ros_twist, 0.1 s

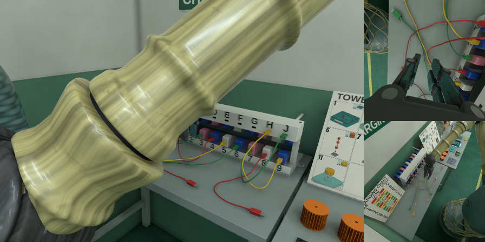R 621 -150 126, 2 5 -100, 96 -26 1, 28. Base. Camera -48 -472 435, 84 42 -34, 46 -89 2

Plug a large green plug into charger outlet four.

twist: {linear: {x: -0.068, y: 0.122, z: 0.011}, angular: {x: -0.05, y: 0.03, z: 1.33}}
gripper: {position: 0.030}
cmd_vel: {linear: {x: 0.000, y: 0.000}, angular: {z: 0.00}}
